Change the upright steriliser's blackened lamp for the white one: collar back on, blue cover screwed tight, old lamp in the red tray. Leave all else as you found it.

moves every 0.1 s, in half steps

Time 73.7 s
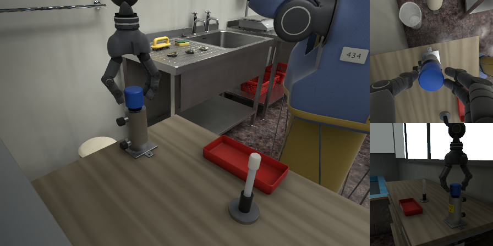C531 R466568405500600499589500546060t500458676i515540678m485540678e490444506

R503496501502590499500e497498492
R504496499502586499500
R503498501500590500500
R501498502500596500500
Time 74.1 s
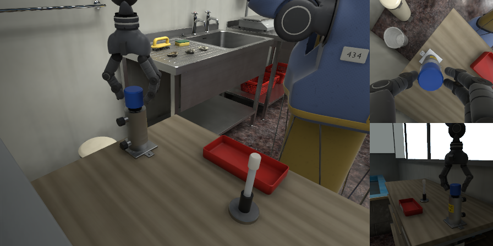C531 R466568404500600500598500479060t500458676i515540678m485540678e488446507

R501498504500598500500
R503496501502598499500e487522505
R504496501502598499500
R504496499500598500500
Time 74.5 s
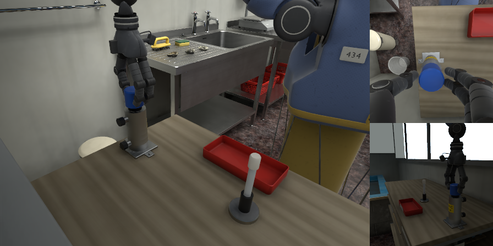C531 R466568405500600500558500419060t500458676i515540678m485540678e486451508

R504498501500596500500
R503498501500598500500
R503496501502598499500
R503496501502584499500e502492495
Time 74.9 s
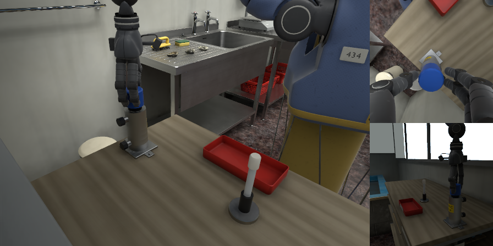C531 R466568405500600500489500401060t500458676i515540678m485540678e483456510

R504498501500564500500e521458487
R504496501500538500500e521458488
hold
hold
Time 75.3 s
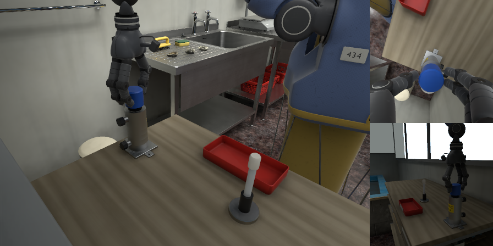C531 R466568405500600501459500409060t500458676i515540678m485540678e487448507

hold
hold
R504496501
hold
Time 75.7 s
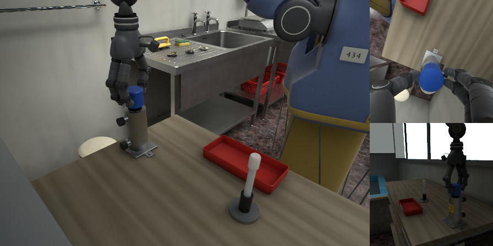C531 R466568405500600500459500409060t500458676i515540678m485540678e487449507

R505496502
hold
hold
Rt500501500i500499500m500498500
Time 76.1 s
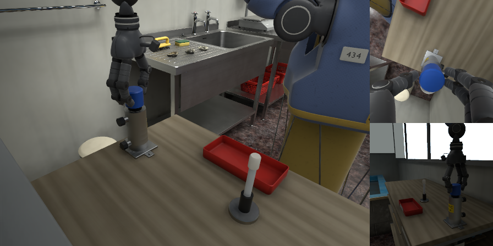C531 R466568405500600500459500409060t500458676i515540678m485540678e487449508

R504496499500498500500t500510500i500491500m500490500
Rt500512500i500489500m500488500
R504496501500496500500t500501500i500500501m500499500
R503496501500494500500t500505499i500498500m500497499
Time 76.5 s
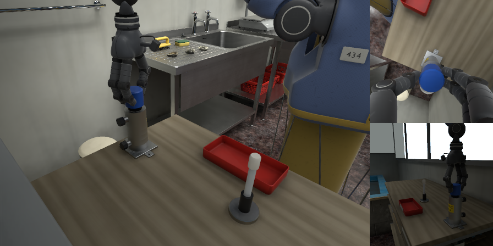C531 R466568405500600500461500408048t500464677i515534678m485534678e487449507

R503496501498488501500t500514496i500491498m500490497
R503496501498468501500t500523493i500484495m500483495
R503496501500446500500t500521493i500486496m500483495
R504496499501424502500t500523493i500484496m500480495
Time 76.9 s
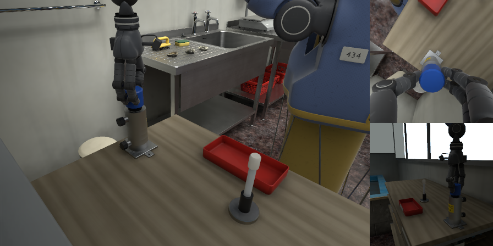C531 R466568405501600500491500400043t500466676i515531677m485533677e488447507

R504494499499410503500e511478490
R504494499498406501500m500481495
R504496499498402501500
R504496499498402501500
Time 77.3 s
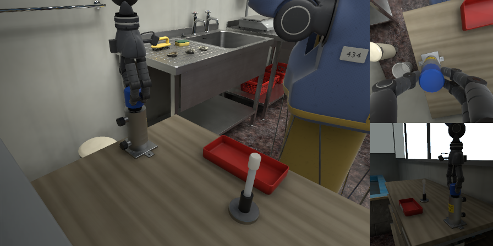C531 R466568405500600500558500419042t500466676i515530677m485532678e491442505

R504496499498402501500e514476487
R506496498500404500500
R506496498500404500500
R506496498498402501500
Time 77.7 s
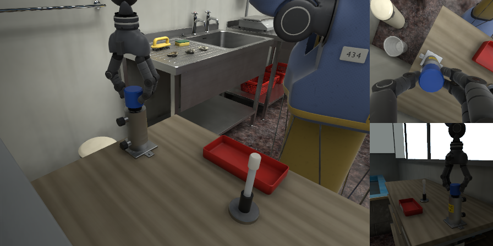C531 R466568405500600501597500478042t500465676i515530677m485531678e494436502

R506496498497402499500
R506496500497404499500e513482489
R506496498498404501500
R508496499498402501500
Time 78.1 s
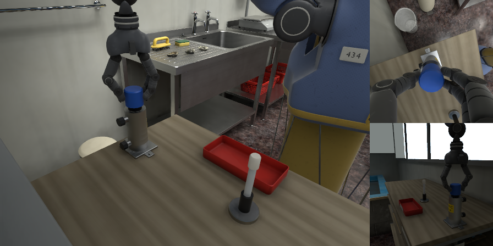C531 R466568405500600500588500548042t500465676i515530677m485531678e498431499

R508496499500402500500
R508496499499402498500e514478480
R508496499499402498500e514478480
R508496499498404501500e514480480
